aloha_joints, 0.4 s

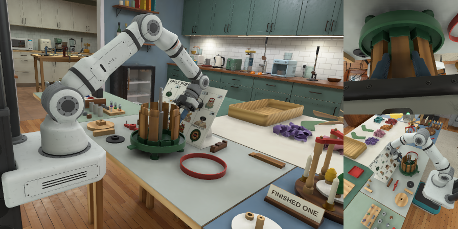R joints 2 44 86 -2 90 -2, 530 -24 120, -64 -1 -77, 2 -100 0, 43. Torso joints 409. Base. Camera -151 -797 428, 63 73 -26, 77 -63 7
[0.035, 0.770, 1.498, -0.033, 1.570, -0.043, 0.39, 0.409, 0.000, 0.000, 0.000]

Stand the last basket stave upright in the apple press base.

[0.037, 0.776, 1.440, -0.033, 1.622, -0.047, 0.39, 0.409, 0.000, 0.000, 0.000]
